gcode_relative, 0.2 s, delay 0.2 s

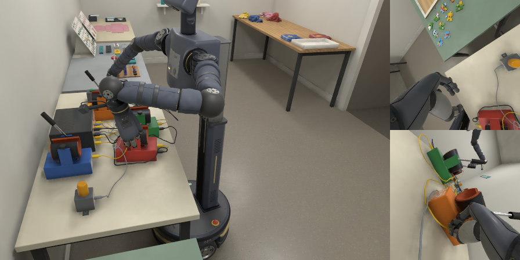R 383 -534 856, 50 30 -81, 3 93 36, 0, tips 15 41 124, 24 52 126, 6 52 124, -10 41 61, -22 40 54. L 440 371 1133, -24 -63 -74, 14 -78 61, 29, tips 15 -25 124, 23 -68 126, 6 -69 125, -10 -40 66, -22 -39 59. Base. Camera 614 1270 1711, -38 -77 -52, -91 42 4

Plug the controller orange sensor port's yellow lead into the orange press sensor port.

T1 G91 G1 X0.6 Y0.5 Z0.5 A3.5 B0.6 C0.2 S16.7
T1 M100 (index) -0.1 0.6 -0.7
T1 M100 (ring) 0.1 0.1 1.1
T1 M100 (little) 0.8 0.2 1.3
T2 G91 G1 X0.0 Y0.0 Z0.0 A0.0 B0.0 C0.0 S29.0
